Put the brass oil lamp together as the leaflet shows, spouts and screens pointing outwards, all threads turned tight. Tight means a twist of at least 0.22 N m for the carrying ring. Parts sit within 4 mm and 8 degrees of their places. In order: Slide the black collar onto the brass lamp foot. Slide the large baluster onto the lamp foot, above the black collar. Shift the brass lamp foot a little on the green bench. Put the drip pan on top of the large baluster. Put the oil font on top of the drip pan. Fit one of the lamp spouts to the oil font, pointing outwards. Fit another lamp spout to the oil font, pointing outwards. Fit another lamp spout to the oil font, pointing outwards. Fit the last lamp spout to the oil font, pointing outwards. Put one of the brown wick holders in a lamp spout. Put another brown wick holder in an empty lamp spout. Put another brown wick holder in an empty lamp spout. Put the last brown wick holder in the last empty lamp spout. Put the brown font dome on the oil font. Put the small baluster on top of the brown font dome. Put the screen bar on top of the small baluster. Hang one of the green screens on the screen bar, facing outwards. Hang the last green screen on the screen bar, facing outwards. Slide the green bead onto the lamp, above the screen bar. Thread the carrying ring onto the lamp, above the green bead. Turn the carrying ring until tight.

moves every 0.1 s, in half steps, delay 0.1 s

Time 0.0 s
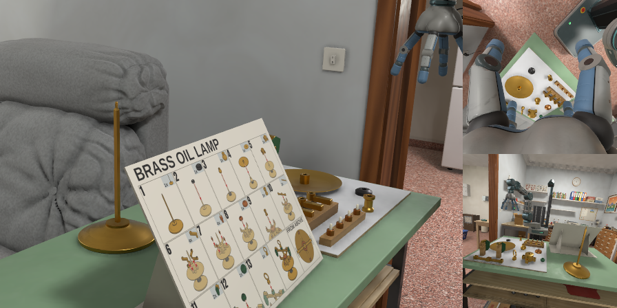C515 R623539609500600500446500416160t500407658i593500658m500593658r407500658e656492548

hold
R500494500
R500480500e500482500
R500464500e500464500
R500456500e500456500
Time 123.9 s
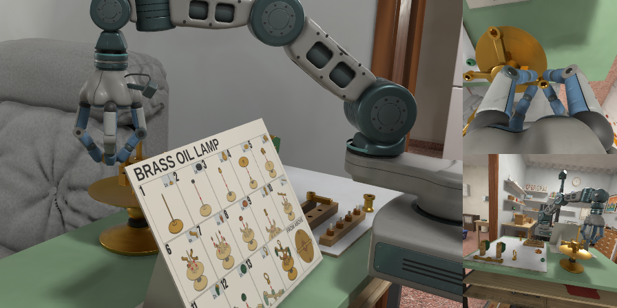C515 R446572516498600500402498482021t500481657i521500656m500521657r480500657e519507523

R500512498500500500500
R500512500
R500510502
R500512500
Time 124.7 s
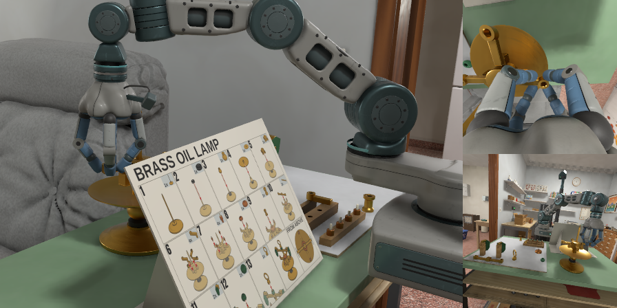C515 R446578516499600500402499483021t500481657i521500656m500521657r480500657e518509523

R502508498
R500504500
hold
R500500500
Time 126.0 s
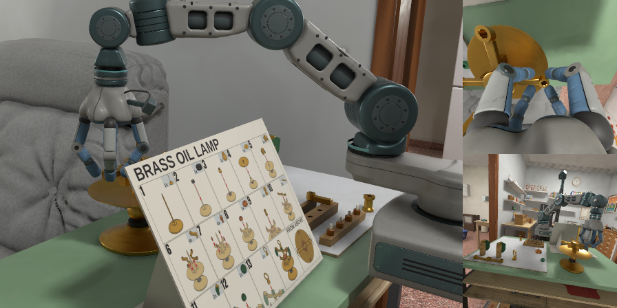C515 R446579516499600500402499482036t500473657i528500657m500528657r473500657e519509523

R500496500
R500484500
R500466500
R502440500
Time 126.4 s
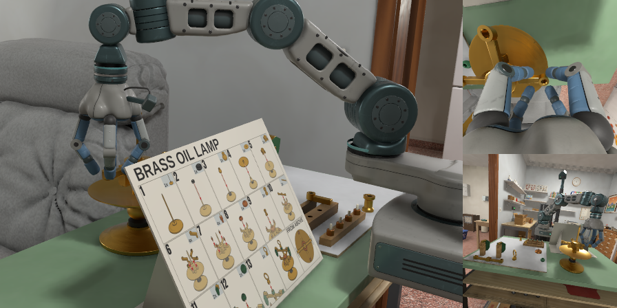C515 R446577516499600500402499482038t500471657i529500658m500529658r471500657e519509523

R503424503
R507432506
R509450506e501482486
R509460504e505474479
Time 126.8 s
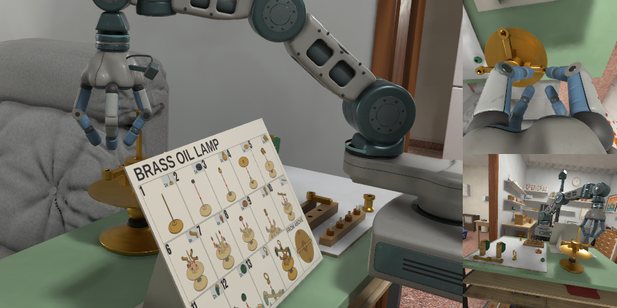C515 R447563517498600500402498482038t500471657i529500658m500529658r471500657e519506522

R511462505e508464473
R511462505e509460461
R517460508e515458452
R532456513e527458461
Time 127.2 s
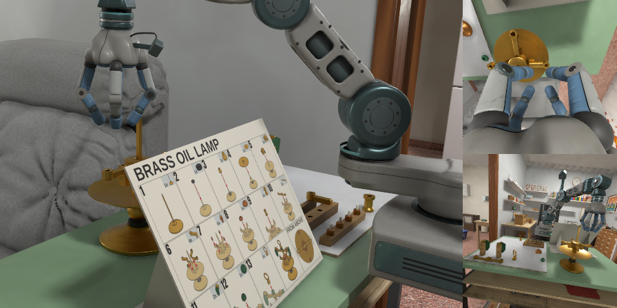C515 R449553518499600500402499482038t500471657i529500658m500529658r471500657e520500517

R543450520e537464484
R549448528e538470503
R565452539
R585454552
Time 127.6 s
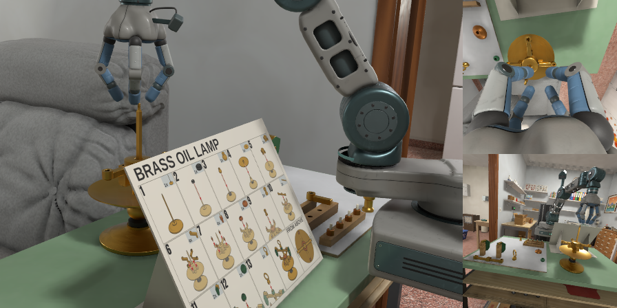C515 R458543523498600500402498482038t500471657i529500658m500529658r471500657e527492513

R603468562
R608488566500502498500
R607508563500510498500
R605520563498520498500
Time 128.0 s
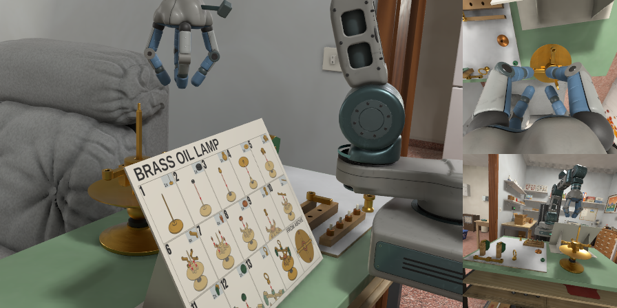C515 R479538536498600501401498484038t500471657i529500658m500529658r471500657e547484516

R605530563498536498500
R603540562498552498500
R599548560500560498500
R597552559500562498500
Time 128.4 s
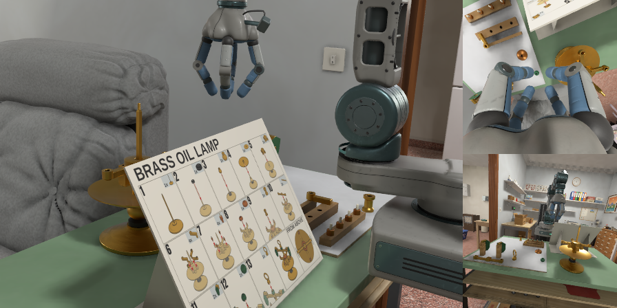C515 R502545549498600500401498514038t500471657i529500658m500529658r471500657e565481516

R595556559500562498500
R594562556500562498500
R590568553500562498500
R587572552500562498500
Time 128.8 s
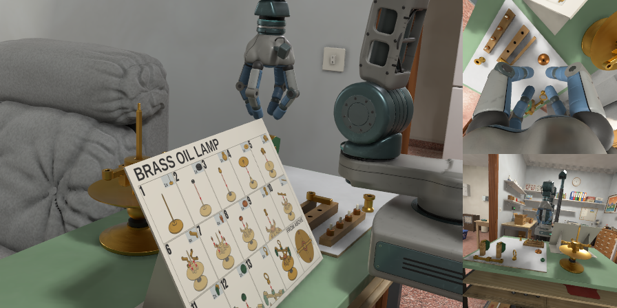C515 R522559562499600500418499558038t500471657i529500658m500529658r471500657e574482513

R583576552500564498500
R581580549500562498500
R578584546500558500500
R572586543500554500500
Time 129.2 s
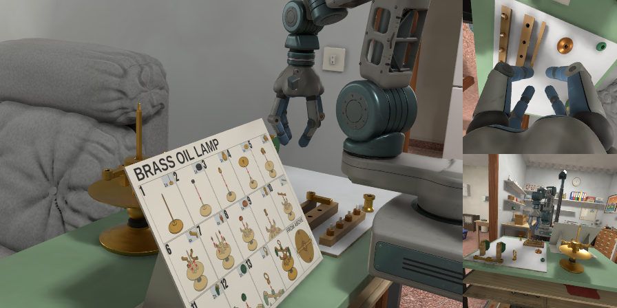C515 R540576573500600500453500588038t500471657i529500658m500529658r471500657e575482516

R558584536500540500500
R543576526502526498500e477498556
R527560516502512498500e474500543
R513542507502504500500e477502530
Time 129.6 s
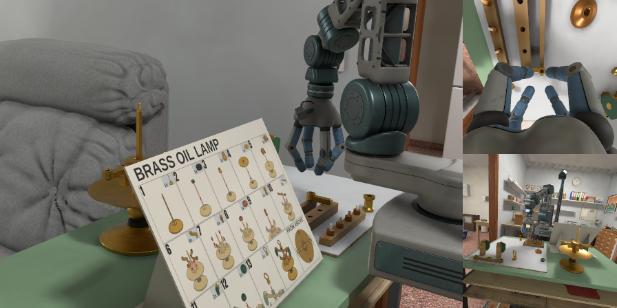C515 R552593580500600499479501598038t500471657i529500658m500529658r471500657e571481528

R503522503
hold
hold
R500500502
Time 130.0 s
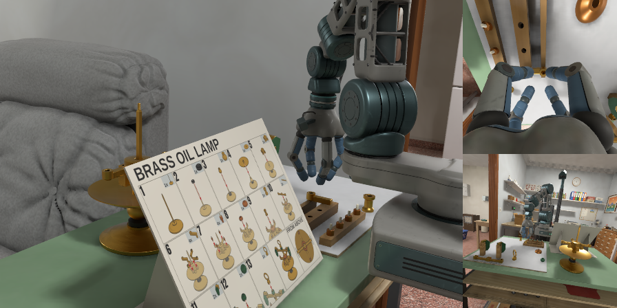C515 R553597581500600500480500598038t500471657i529500658m500529658r471500657e568481532

hold
R500506500
R498518500
R498532502e478508524
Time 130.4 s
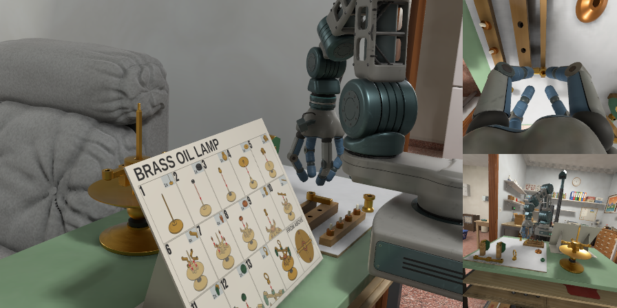C515 R553598581500600500479500598038t500471657i529500658m500529658r471500657e568481532

R500546502500498500500e472514535
R500550500e477516538
R502538500e485514529
R502522500
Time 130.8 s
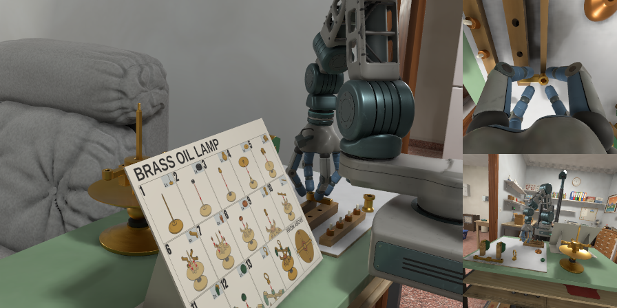C515 R552608581500600500479500598038t500471657i529500658m500529658r471500657e563484539

R500510498
hold
hold
Rt500505500i495500500m500494500r504500500
hold
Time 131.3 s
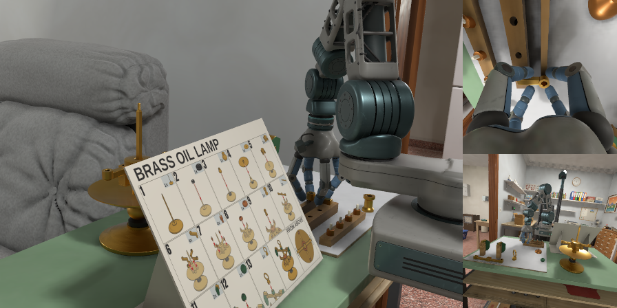C515 R552610581500600500479500598038t500471657i528500658m500528658r472500657e562485542

Rt500505500i495500500m500494500r504500500
Rt500505500i495500500m500499499r504500500
Rt500505500i500500499r504500500
Rt500505500i500500499r504500500
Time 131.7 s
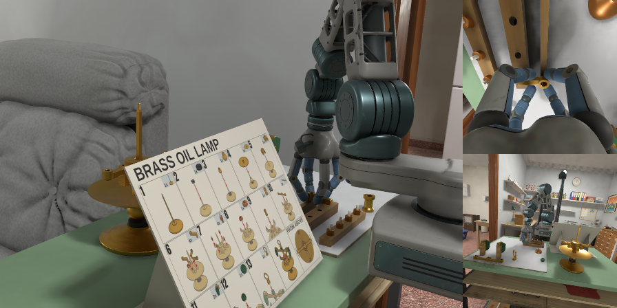C515 R552610581500600500478500598028t500477657i524500658m500524658r476500657e562485542

Rt500501500i497500499m500498500r501500500
Rt500504498i490500497m500491497r506500497
Rt500508496i484500494m500485494r512500494
Rt500510494i481500491m500482491r516500492
R502494498
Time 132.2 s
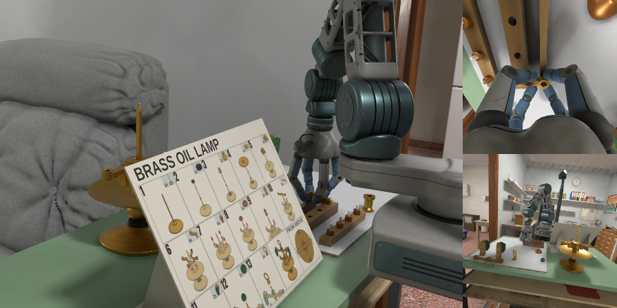C515 R552610581499600500478499598022t500481657i522500657m500522657r479500657e562485542

R502486498m500484492
R500476498t500509496i485500493m500486493
R500470500t500505498i490500496m500491496r509500496
R490464506
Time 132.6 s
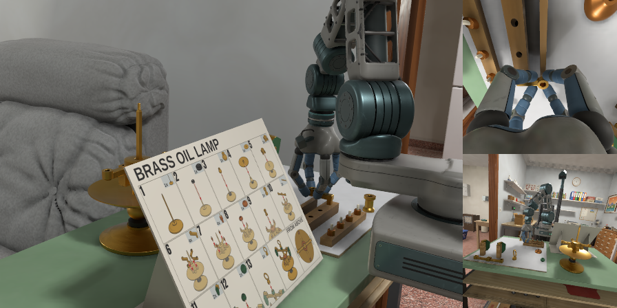C515 R552606581500600500479500598021t500481656i520500657m500521656r480500656e563484539

R472458514
R450454523
R427452531
R413450531t500507497i488500494m500489495r511500495
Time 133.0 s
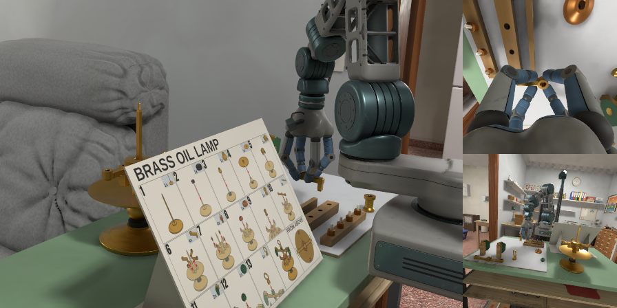C515 R545597584500600500479500598021t500481656i521500657m500521657r479500656e562483534

R405450528500502500500t500508496i486500493m500487494r513500494
R402454523t500509496i485500493m500486494r515500493
R399456518m500486493
R397458511502500502500
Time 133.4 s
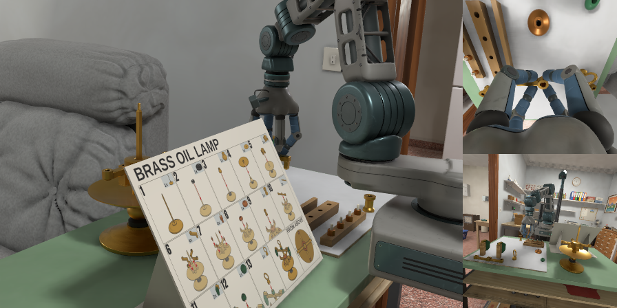C515 R524586590500600500480500598021t500481656i520500657m500521657r480500656e556484535

R395458503i485499493r514499493
R397460495
R396464489500502502500
R396468480
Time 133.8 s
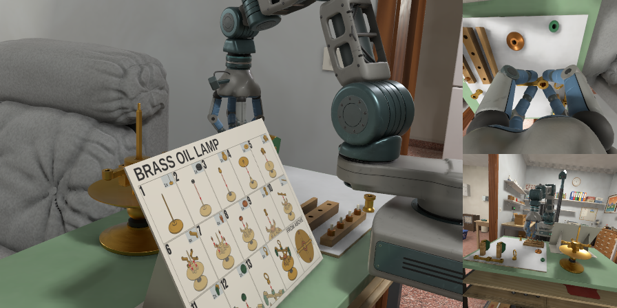C515 R502577590500600501480499598021t500481656i520500657m500521656r480500656e547487538

R398470473502502502500
R400472463
R402474455
R403478447502500502500
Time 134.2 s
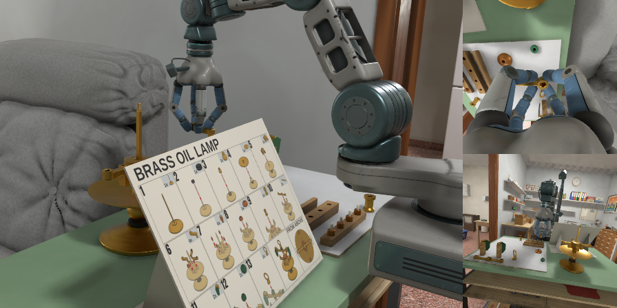C515 R479571583499600501481499598021t500481656i520500657m500521656r480500656e537492538

R409484442
R413486433i485499493m499486493r514499493
R416490428500502502500i485499493m499486493r514499493
R422496421i485499493m499486493r515499493
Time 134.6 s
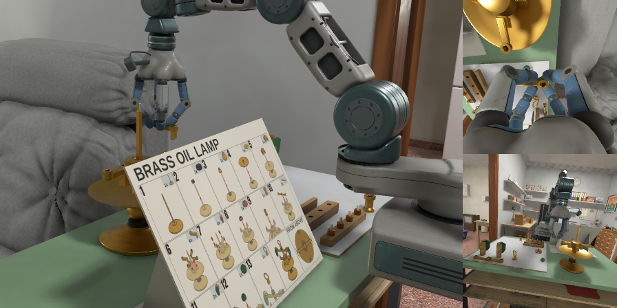C515 R458567567499600502482498598021t500481656i520500657m500521656r480500656e523500533

R429500416502500502500i485499493m499486493r515499493
R437504416i485499493m499486493r515499493
R450508423i485498493m499486493r514498493
R463510438i485498493m499486493r514498493
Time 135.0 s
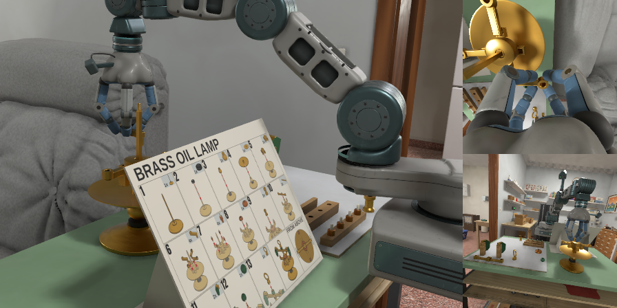C515 R444568549498600502482497598021t500481656i520500657m500521656r480500656e514507525

R477512458t500505498i490498495m499491496r510498495
R487510475i490498495m499491496r510498495
R494504490i490498495m499491496r510498495
R498500500i490498495m499491496r510498495
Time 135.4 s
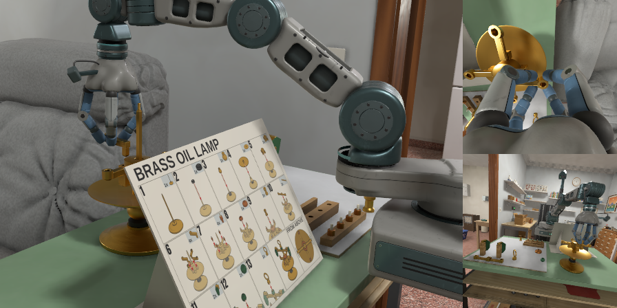C515 R441570542498600502482497598021t500481657i521500657m500521657r480500656e512509521

Ri490498495m499491496r510498495
Ri490498495m499491496r510498495
Ri490498496m499491496r510498495
Ri490498496m499491496r510498495
R500504500t500506497i490498496m499491496r510498495
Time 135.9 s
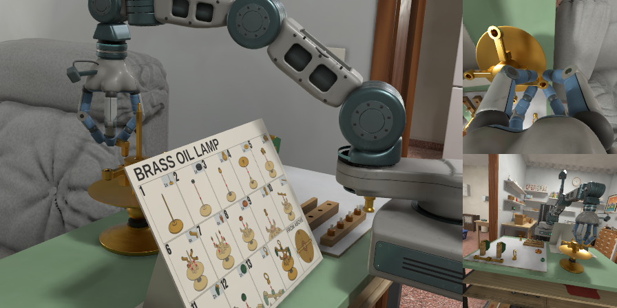C515 R441570543497600502482497598021t500481657i521500657m500521657r480500656e512509521

R500508500498500500500i490498495m499491496r510498495
R500512500i490498495m498491496r510498495
R500512500498498500500i490498495m498491496r510498495
R500510500i490498496m498491497r510498496
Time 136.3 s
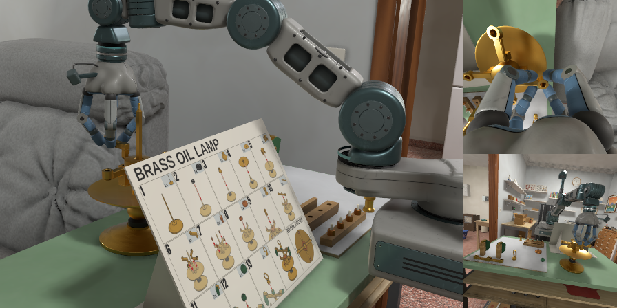C515 R441572543498600501482498598021t500481656i521500657m500521657r480500656e512509522

R500510500i490498496m498491496r510498495
R500510500i490498496m498491496r511498495
R500510498i490498496m498491496r511498495
R500510500i490498496m498491496r511498495
